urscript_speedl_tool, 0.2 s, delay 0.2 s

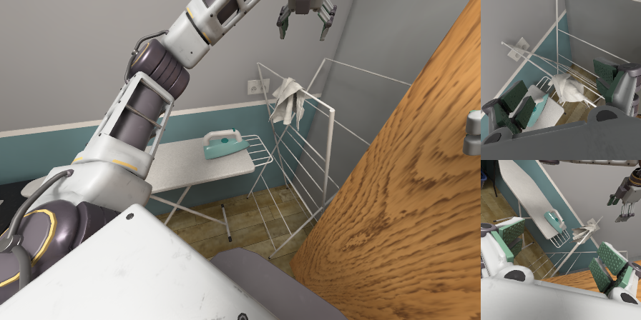R 263 66 179, -53 45 72, 61 -39 69, 112. L 191 44 620, 28 76 59, 91 0 -42, 105. Camera 1494, 0 68 73, 100 0 0

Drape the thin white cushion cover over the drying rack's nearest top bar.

speedl(in_tool([0.001, 0.000, 0.002, 0.00, 0.00, 0.00]), a=5) # right
rq_move(0) # right
speedl(in_tool([-0.014, -0.027, -0.032, 0.00, 0.01, 0.05]), a=5) # left
rq_move(0) # left
